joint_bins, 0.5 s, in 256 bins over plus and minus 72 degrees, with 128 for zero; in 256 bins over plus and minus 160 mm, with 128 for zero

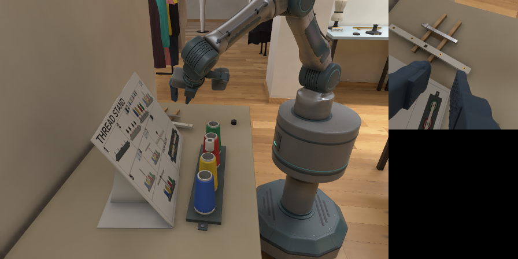R joints -46 35 78 -38 85 -40, 538 307 176, 28 -59 -76, -96 -17 -22, 28. Torso joints 22. Base. Camera 378 1143 558, 14 -85 -51, -99 -15 -2

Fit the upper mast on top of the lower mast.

142 129 126 143 123 83 79 128 128 128 128
